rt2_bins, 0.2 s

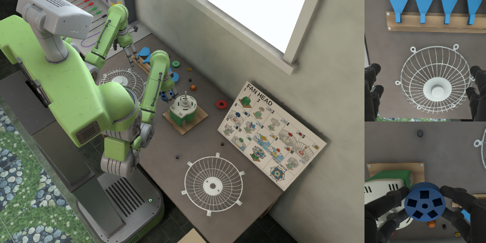R 420 2 147, 11 2 -99, -1 100 2, 43, tips 19 -30 146, 18 29 146, -18 30 146, -18 -31 146. L 420 323 167, 0 0 -100, 0 -100 0, 126, tips 18 74 147, 18 -74 147, -18 -74 147, -18 74 147. Base. Camera -127 -734 1350, 35 40 -84, 75 -66 0

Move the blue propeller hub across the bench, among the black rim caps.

0 88 109 118 128 128 128 197 128 128 128 128 128 128 128 128 128 128 128 128 128 128 128 128 128 128 0 128 128 128 128 128 128 128 128 128 128 128 128 128 128 128
